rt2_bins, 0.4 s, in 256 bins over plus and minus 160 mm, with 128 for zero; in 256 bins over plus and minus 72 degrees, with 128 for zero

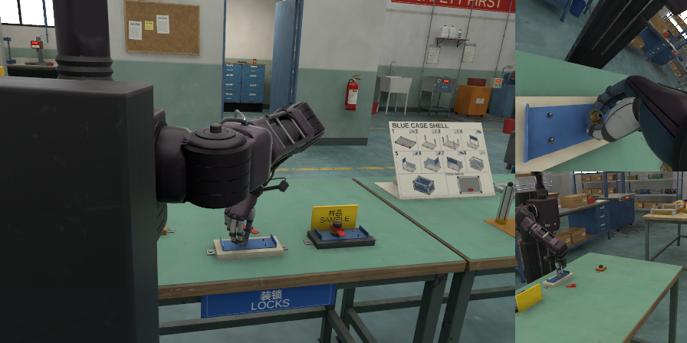R 469 -188 38, 0 0 -100, -89 47 0, 24, tips 13 21 105, 20 58 106, 6 57 106, -9 34 56, -18 33 50. Base. Camera -447 -227 504, 95 1 -30, 3 -100 5

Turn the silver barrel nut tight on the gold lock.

0 127 128 127 128 128 100 231 129 136 125 128 127 127 127 127 126 128 128 126 129 128 126 128 128 128
